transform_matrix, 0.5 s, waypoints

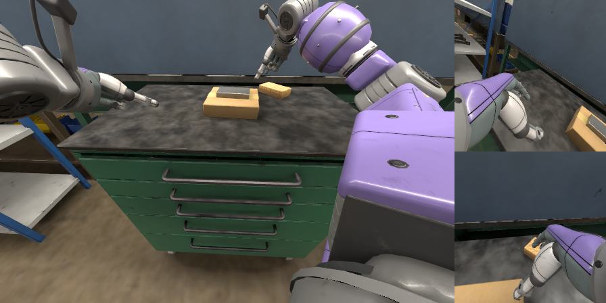R 450 -661 1079, 45 6 -89, 12 -99 -1, 63, tips 15 -6 125, 15 99 125, 6 44 74, -10 41 66. L 530 -218 1094, 3 -82 -57, -100 -5 2, 44, tips 15 -6 124, 15 -87 125, 6 -44 74, -10 -40 66. Camera 164 -67 1223, 47 -61 -64, -79 -61 0
right matrix: 0.886 0.117 0.449 0.450 0.102 -0.993 0.058 -0.661 0.452 -0.005 -0.892 1.079; gripper: 0.063; thumb: 0.015 -0.006 0.125; index: 0.015 0.099 0.125; middle: 0.006 0.044 0.074; ring: -0.010 0.041 0.066
left matrix: 0.041 -0.999 0.027 0.530 -0.566 -0.046 -0.823 -0.218 0.824 0.019 -0.567 1.094; gripper: 0.044; thumb: 0.015 -0.006 0.124; index: 0.015 -0.087 0.125; middle: 0.006 -0.044 0.074; ring: -0.010 -0.040 0.066

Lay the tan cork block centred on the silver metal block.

right matrix: 0.883 -0.173 0.436 0.427 -0.153 -0.985 -0.081 -0.752 0.444 0.005 -0.896 1.047; gripper: 0.062; index: 0.015 0.100 0.125; middle: 0.006 0.043 0.073
left matrix: 0.041 -0.999 0.027 0.530 -0.566 -0.045 -0.823 -0.218 0.824 0.019 -0.567 1.094; thumb: 0.015 -0.007 0.124; ring: -0.010 -0.040 0.065
